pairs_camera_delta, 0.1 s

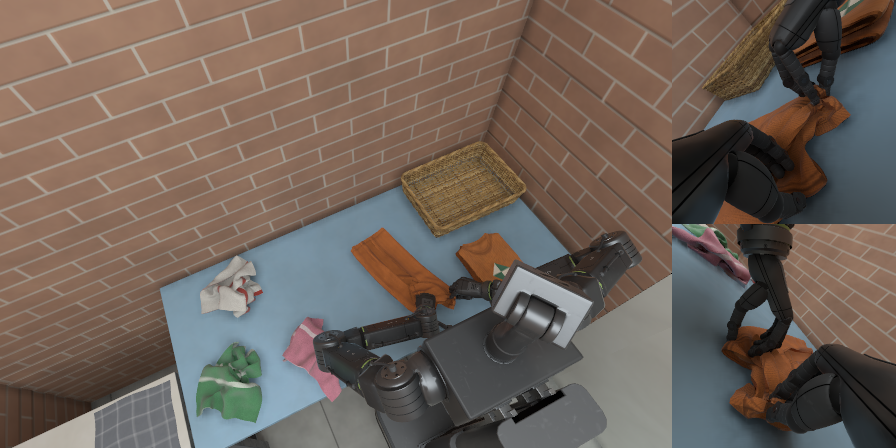R 410 250 1338, -26 40 88, -90 -43 -7, 0, tips 13 31 105, 18 45 106, 2 41 105, -10 38 102, -23 40 91. L 316 294 1334, 8 47 88, -22 87 -44, 23, tips 13 -22 105, 18 -57 106, 3 -58 106, -11 -57 103, -23 -60 92. Base. Camera 1328, -7 -52 -85

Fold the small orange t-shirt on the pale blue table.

R: position x=+0 y=+0 z=+0 thumb thumb_x=+6 thumb_y=+41 thumb_z=-26 index index_x=-3 index_y=-27 index_z=-14 middle middle_x=+3 middle_y=-12 middle_z=-7 ring ring_x=+0 ring_y=+0 ring_z=+0 | L: position x=+1 y=+0 z=+3 rotation rx=-0.3 ry=+0.0 rz=+0.0 grip=-10 thumb thumb_x=+0 thumb_y=-5 thumb_z=+0 index index_x=+0 index_y=+7 index_z=+0 middle middle_x=+0 middle_y=+6 middle_z=+0 ring ring_x=+0 ring_y=+6 ring_z=+0 little little_x=+0 little_y=+5 little_z=+0 | base forward=+0 left=+0 turn_left=+0.0
